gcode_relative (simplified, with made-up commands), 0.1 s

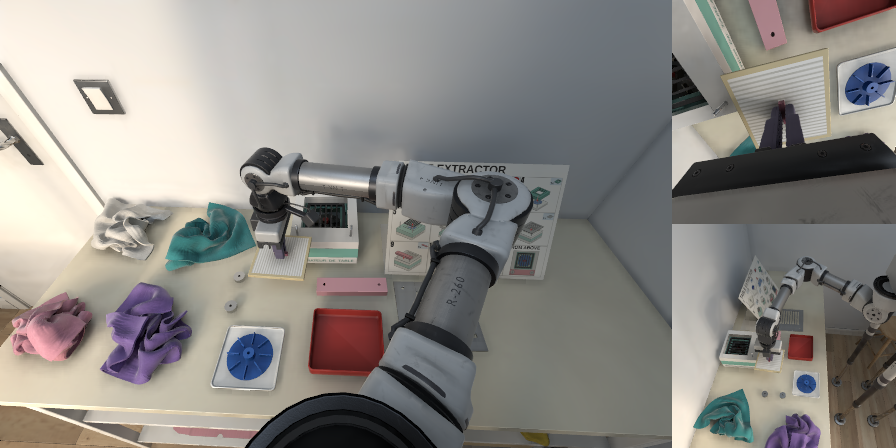R 683 147 141, 0 0 -100, -100 5 0, 7. Base. Head 2 46. Camera 251 3 678, 70 3 -72, 4 -100 0

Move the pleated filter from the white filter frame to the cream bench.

G91 G1 X-3.4 Y2.2 Z-21.5 A0.0 B0.0 C0.0 S0.0
